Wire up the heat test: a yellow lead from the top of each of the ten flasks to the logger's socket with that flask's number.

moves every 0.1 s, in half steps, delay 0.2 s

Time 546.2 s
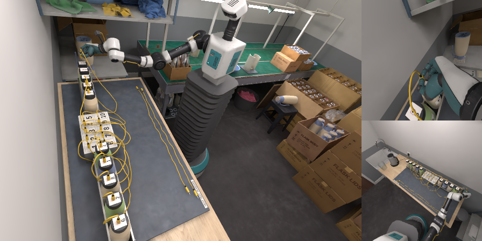C543 R376657523435558451439500580001t517536606i518559607m507545562r490543556l478542551e495656553

R500516494
R500518494
R503512499
R504510501
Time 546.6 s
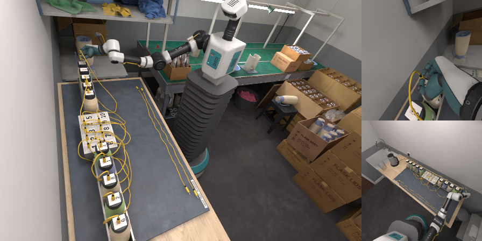C543 R376660522435558451439500580001t517536606i518559607m507545562r490543556l478542551e495656553

R504508501
hold
hold
hold
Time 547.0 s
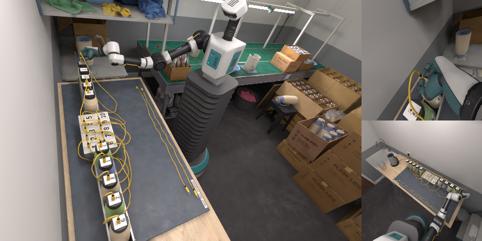C543 R376662522435558451439500580001t517536606i518559607m507545562r490543556l478542551e495657553

R503498499503500499500t500509496i502492495m500500501
R503498499505500498500t500511495i502490494
R504500500506500502500t501511495
R506502500504500508500
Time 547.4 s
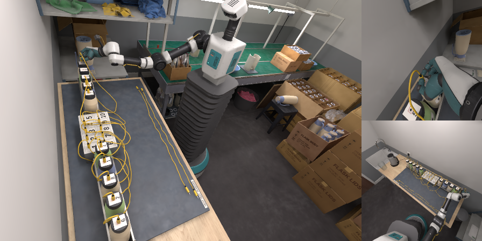C543 R376663522435559451439499580001t517536606i519559607m507545563r490543556l478542551e495657553

R506504502498500506500t501513493i502489493m500500499
R503506503493500502500t501515492i503486492
R501506503493500497500t502518489i504484490
R502508501496500494500t502520488i504483489
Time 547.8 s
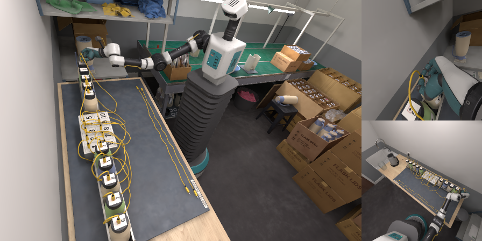C543 R376663522434557452440497580001t517536606i518558607m507545563r490543556l478542551e496658553

R502508501500500494500t502522486i504481487
R503508499505500498500t503524484i505479485
hold
hold
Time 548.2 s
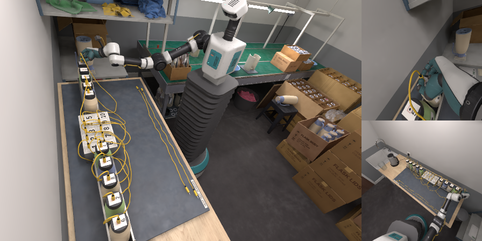C543 R376664522435558450439500580001t517536606i519558607m507545562r490543556l478542551e496658553

R502504501t503524483
hold
hold
R504500501t501519488i503484490
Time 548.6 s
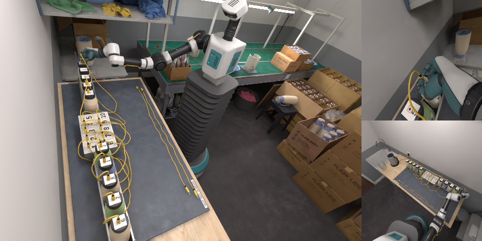C543 R376664522435558451439499580001t518536607i519558606m507545562r490543556l478542551e496657553

R504496501t500507496i501494497
Rt500499500i500501500
Rt500496500i499503500
R503500499499500502500t500495500i499504500
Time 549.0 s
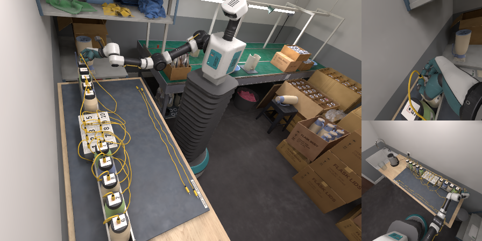C543 R376664522435558451439499580001t518536607i519558607m507545562r490543556l478542551e496658553

R503502499497500503500
R501502496494502504500m500499503r500499502l500499502
R501500498t500499500i500501501m500498507r500499504l500499503
Ri500501501m500499508r500497505l501498506
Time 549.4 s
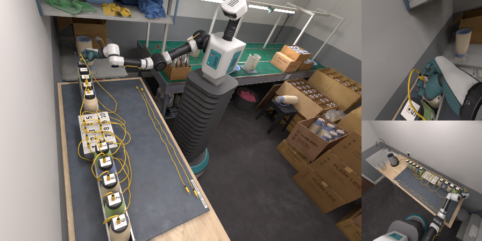C543 R376665522435558451440499580007t518532606i518562607m507545562r490543556l478542551e496658553

R503496499499500502500m500499507r500499506l500499504
Rm499500505l500500503
Rr500501503l500500502
R504496501m500500502r500500502
